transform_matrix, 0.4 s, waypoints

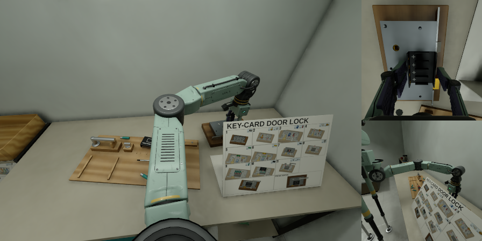R 743 -335 848, 0 0 -100, -100 -9 0, 62. Base. Camera 240 -9 1354, 74 -8 -66, -10 -99 0
matrix: 0.091 -0.996 0.000 0.743 -0.996 -0.091 -0.004 -0.335 0.004 0.000 -1.000 0.848; gripper: 0.062
base: 0.000 0.000 0.000

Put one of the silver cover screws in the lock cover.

matrix: 0.044 -0.999 0.001 0.735 -0.999 -0.044 -0.005 -0.295 0.005 -0.001 -1.000 0.888
